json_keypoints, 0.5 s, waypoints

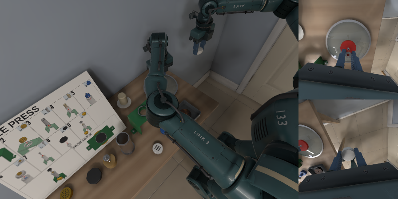R 511 -208 917, -1 0 -100, -10 -99 0, 37. L 568 8 856, 0 -1 -100, -30 -96 1, 18. Base. Camera 200 394 1446, 44 -36 -82, -71 -70 -8
{"right": {"points": [511.6, -208.3, 1037.0, 513.7, -180.0, 917.0, 507.9, -236.6, 917.1]}, "left": {"points": [567.9, 9.6, 975.9, 562.0, -9.5, 856.1, 573.1, 26.4, 855.8]}, "base": [0.0, 0.0, 0.000]}

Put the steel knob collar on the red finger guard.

{"right": {"points": [511.6, -208.2, 1036.7, 512.1, -198.1, 916.7, 509.9, -218.5, 916.7]}, "left": {"points": [569.2, 9.2, 972.9, 566.7, -1.5, 853.0, 572.6, 17.6, 852.9]}, "base": [-0.5, 0.0, 0.000]}
